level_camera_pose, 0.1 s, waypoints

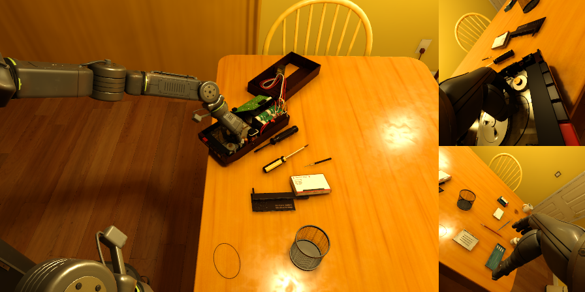R -47 467 76, 0 100 0, 100 0 -6, 81, tips 13 -10 103, 18 89 104, 3 90 105, -11 90 102, -24 88 86. L 23 787 676, 0 100 0, -89 0 47, 0, tips 14 -34 91, 16 -43 92, 5 -37 54, -8 -35 49, -18 -34 45. Camera 808, -2 77 64, 100 2 0
R488617269500600500600500494081t500500500i500500500m500500500r500500500l500500500 L506697419500600500411500547000t500500500i500500500m500500500r500500500l500500500

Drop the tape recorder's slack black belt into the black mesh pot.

L506690420500600500411500546000t501494497i501506497m500499499
